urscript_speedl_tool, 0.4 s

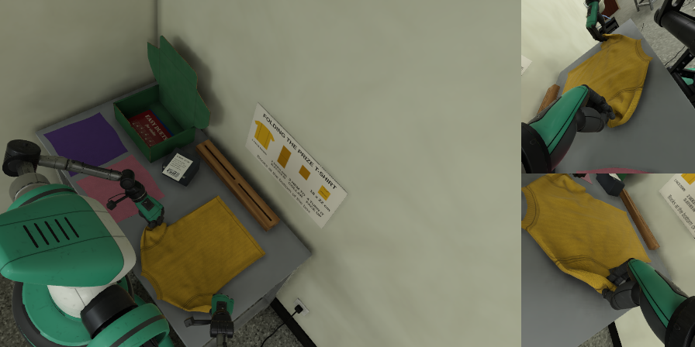R 134 1511 395, 1 100 0, 5 0 100, 0, tips 15 45 122, 20 58 125, 4 55 124, -13 53 122, -27 55 109. L -133 1496 704, 3 100 -2, -83 4 56, 0, tips 13 -59 116, 21 -47 122, 3 -50 124, -13 -51 122, -27 -53 110. Base. Camera 1534, 16 82 54, 98 -19 0

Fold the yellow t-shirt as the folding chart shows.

speedl(in_tool([-0.005, -0.011, -0.002, 0.02, 0.02, 0.05]), a=5) # right
rq_move(255) # right
set_thumb([0.000, 0.000, 0.000]) # right
set_index([0.000, 0.000, 0.000]) # right
set_middle([0.000, 0.000, 0.000]) # right
set_ring([0.000, 0.000, 0.000]) # right
set_little([0.000, 0.000, 0.000]) # right
speedl(in_tool([-0.018, 0.002, 0.005, -0.10, 0.00, 0.12]), a=5) # left
rq_move(215) # left
set_thumb([-0.003, 0.035, 0.007]) # left
set_index([0.007, -0.025, 0.006]) # left
set_middle([-0.001, -0.017, 0.004]) # left
set_ring([0.000, -0.017, 0.000]) # left
set_little([0.001, -0.015, 0.000]) # left
set_base([0.000, 0.000, 0.000])
